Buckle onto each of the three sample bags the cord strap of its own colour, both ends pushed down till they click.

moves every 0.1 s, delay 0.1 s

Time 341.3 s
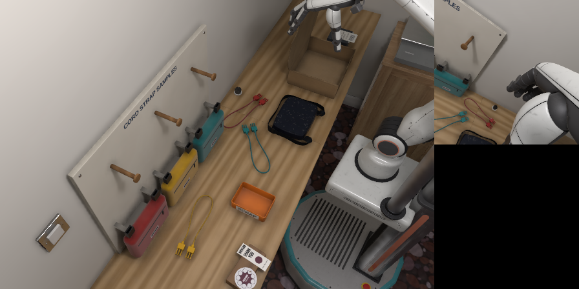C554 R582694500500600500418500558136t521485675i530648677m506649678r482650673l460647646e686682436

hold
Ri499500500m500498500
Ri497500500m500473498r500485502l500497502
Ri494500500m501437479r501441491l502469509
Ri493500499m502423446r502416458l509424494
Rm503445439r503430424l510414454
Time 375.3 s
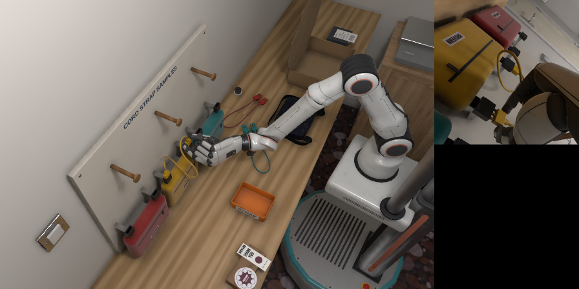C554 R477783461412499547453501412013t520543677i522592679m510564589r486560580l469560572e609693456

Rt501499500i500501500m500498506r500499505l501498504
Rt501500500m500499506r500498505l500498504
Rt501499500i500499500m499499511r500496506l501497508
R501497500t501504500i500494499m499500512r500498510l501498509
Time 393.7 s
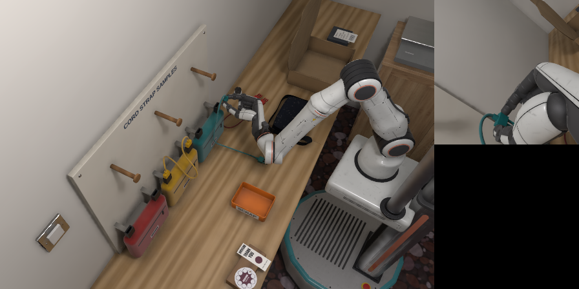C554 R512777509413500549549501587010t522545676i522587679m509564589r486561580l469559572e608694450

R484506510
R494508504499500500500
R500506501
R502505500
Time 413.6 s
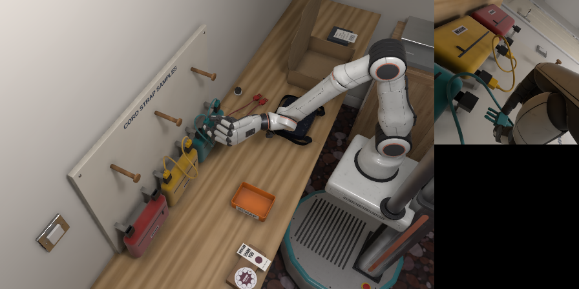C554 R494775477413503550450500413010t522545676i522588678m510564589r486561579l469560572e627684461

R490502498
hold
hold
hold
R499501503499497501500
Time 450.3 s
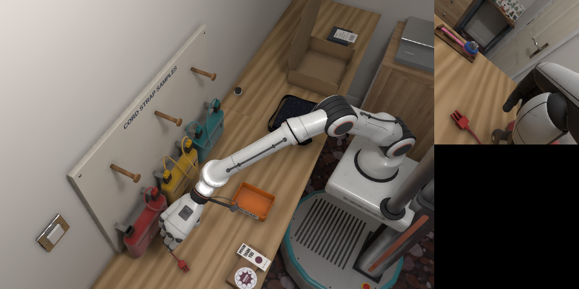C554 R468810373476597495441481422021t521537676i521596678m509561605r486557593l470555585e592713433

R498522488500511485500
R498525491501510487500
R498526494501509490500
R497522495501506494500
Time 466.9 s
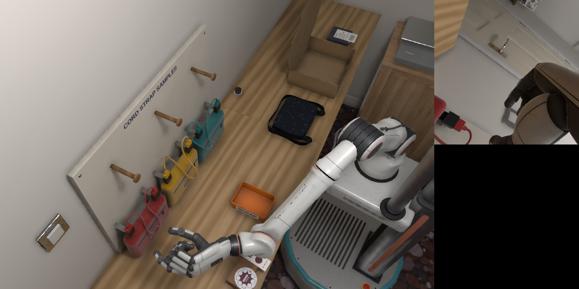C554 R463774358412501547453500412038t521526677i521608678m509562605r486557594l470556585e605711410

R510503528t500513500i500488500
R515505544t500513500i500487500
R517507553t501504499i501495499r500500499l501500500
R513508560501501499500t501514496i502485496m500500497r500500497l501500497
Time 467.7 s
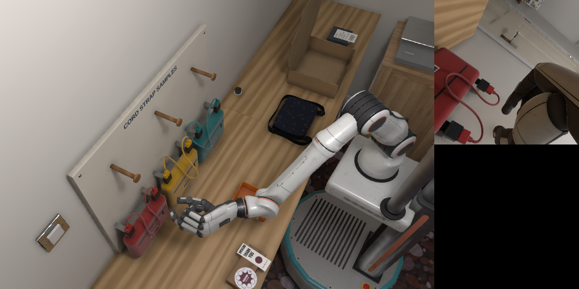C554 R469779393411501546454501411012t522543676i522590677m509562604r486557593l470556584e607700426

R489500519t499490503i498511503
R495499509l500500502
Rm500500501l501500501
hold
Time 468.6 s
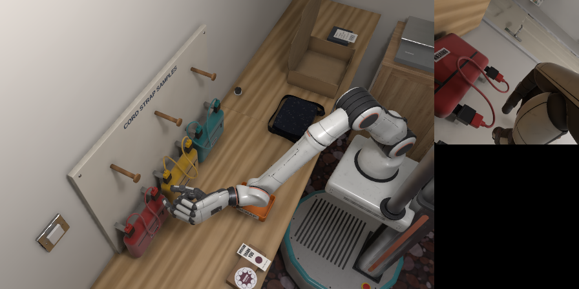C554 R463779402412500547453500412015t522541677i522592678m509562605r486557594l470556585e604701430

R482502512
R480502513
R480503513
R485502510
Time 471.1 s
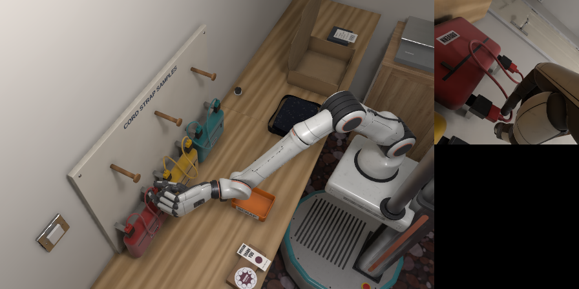C554 R449781410412501547453499412003t521550677i523586678m508562605r486557594l470556585e596708432

Rt500504500i501496500
Rt500504500
Rt500500499i500499500
Rt501511496i501490496m501500498r500500498l500500498
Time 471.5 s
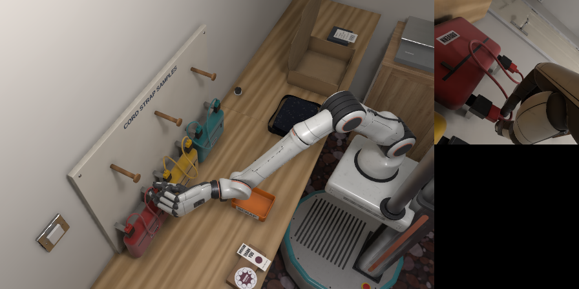C554 R449781410412501547453499412000t521554677i524583678m507562605r486557594l470556585e596708432

Rt502521492i502480492m501500495r500500496l500500496
Rt503530488i504472488r500500496l501500496
Rm501500495r500500496l501501496
Rm501500496r500500496l501501496
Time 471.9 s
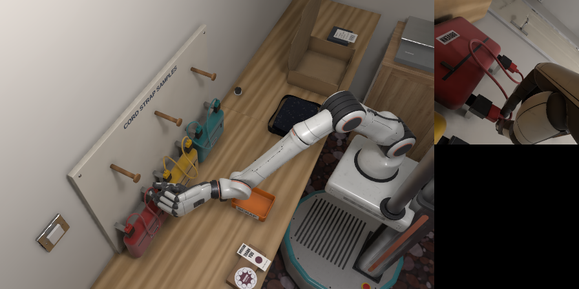C554 R449781410412501547453499412000t521556676i525581677m508562601r486557590l470556581e596708432

Rt503531486i501469486m501500496r500501496
Rm500500496r500501496l500501497
R502501500m500500496r500501496l500501497
R502500500m500500496r500501496l500501497
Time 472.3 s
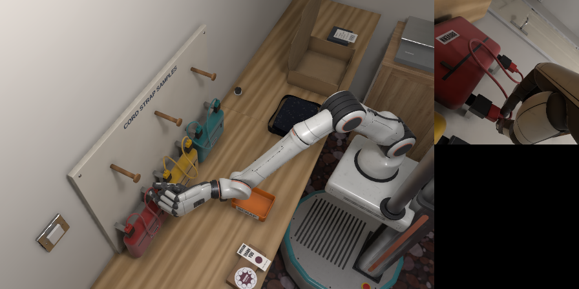C554 R449781410412501547453499412000t521557675i524581677m509562596r486557585l470557577e596708432

R502501500t504525490i505475490m500500496r500501496l500501497
R502503501t503518494i503482494m500500496l500501497
R503507503t503522492i503478492m500501497r499502498l500501498
R504511505t504525490i503474489m500502498
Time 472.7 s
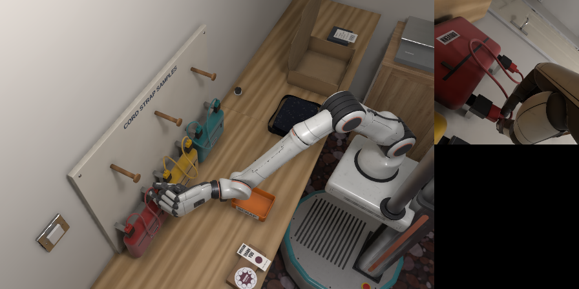C554 R449782410412500547453499412000t520557676i524582678m509562591r486558581l469559573e596708432

R504514506t506529488i506470487r499502499
R505517506t506532486i506467485r500502499
R505520507
R505522507
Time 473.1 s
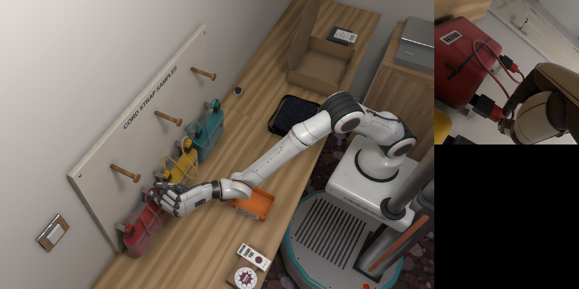C554 R450783411412499547453498412000t517558675i522583678m509564589r486560579l469559572e595709433

hold
R505521506
hold
hold
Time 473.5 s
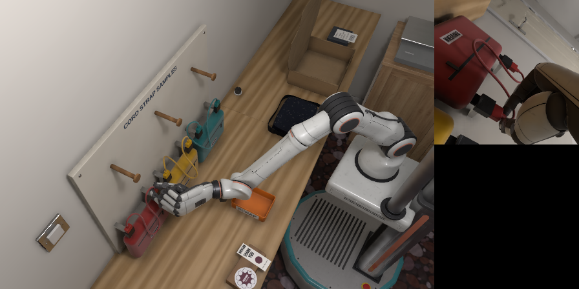C554 R450783411411498546454497411000t516560675i523585678m509564589r486561579l469559572e595709433

R503513503
R502505500
R501500499
R501497498
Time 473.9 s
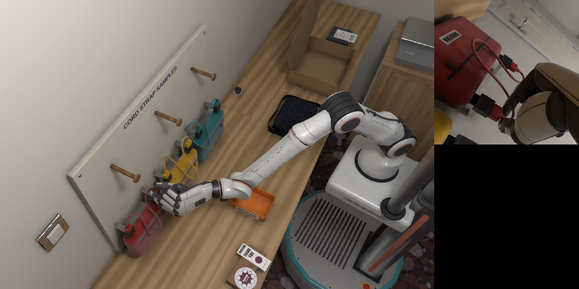C554 R450782411412500547453498412000t518560675i524584678m509564589r486561579l469559572e595709433

R501496499
R501496499
hold
hold
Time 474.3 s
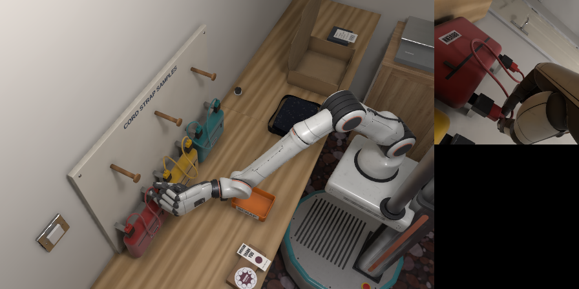C554 R450782411412501547453499412000t519559675i525583678m509564589r486561579l469559572e597707433

Rt505525489i503471487m500499501r499500501l500500501
R504497498t503502497i500492495m500498506r499500504l501500504
R511495494t502476501i498516499m500498512r500497511l501497509
R520492490t502468502i498525501m499499513r500497512l501497507
R533491484t501469502i498527502
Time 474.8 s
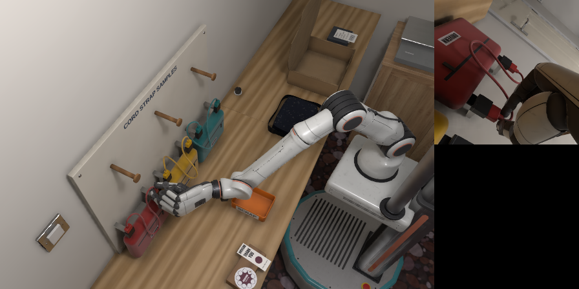C554 R451781409412501547453499412000t521554675i523583676m509562595r485560584l469558576e598706432

R540489479t500485500i499512501m500499504r500499504l500500502
R543489477t500497500m500500503r500499502l500500502
R542489478i500499500m500500502l501500502
R537491481t500501500r500500501l501500502
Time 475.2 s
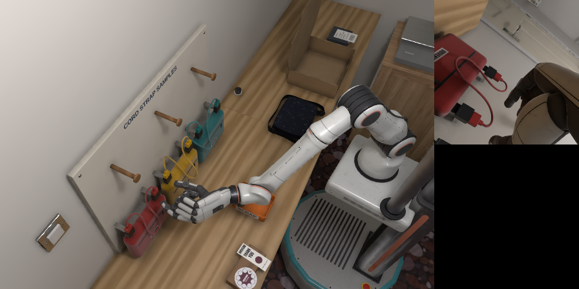C554 R467777401411501546454499411038t521525677i521608678m509561604r486557593l469556581e607698430

R530492485l501500502
R522495489l500499502
R515496493
R508498497
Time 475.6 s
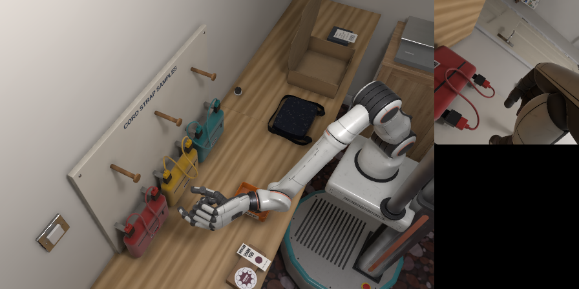C554 R480774394412501547453499412037t521526677i521607678m509562605r486557594l470556584e615693428

Rl501500500
hold
R501499501
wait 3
R500500501
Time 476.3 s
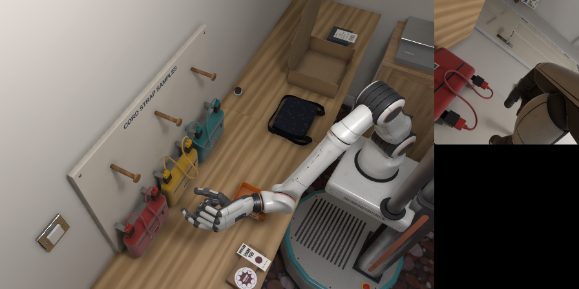C554 R482774393412501547453500412037t521526677i521607678m509562605r486557594l470556584e617693428

hold
hold
hold
hold
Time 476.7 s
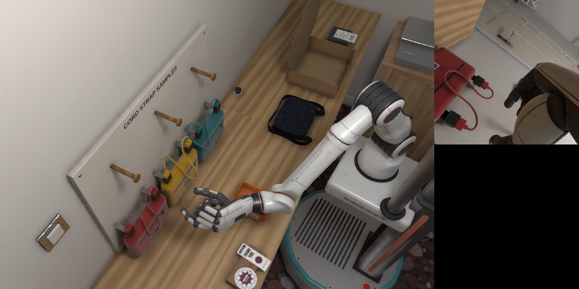C554 R482774393412501547453500412037t521526677i521607678m509562605r486557594l470556584e616693428

hold
hold
hold
hold
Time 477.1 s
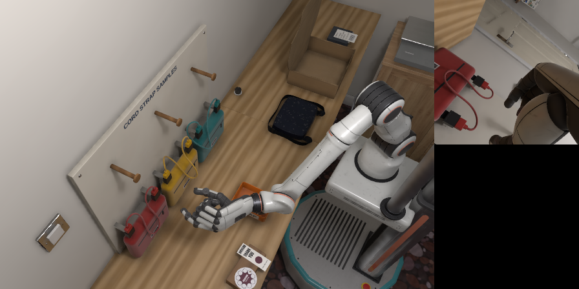C554 R482774393412501547453500412037t521526677i521607678m509562605r486557594l470556584e616693428

hold
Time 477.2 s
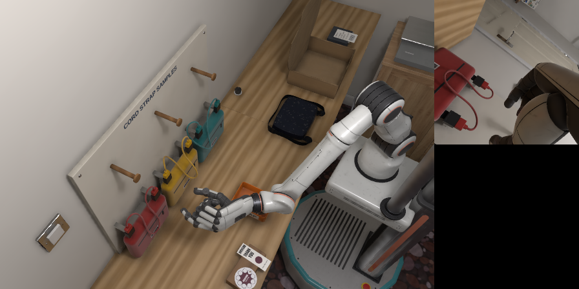C554 R482774393412501547453500412037t521526677i521607678m509562605r486557594l470556584e616693428

R501499501
done
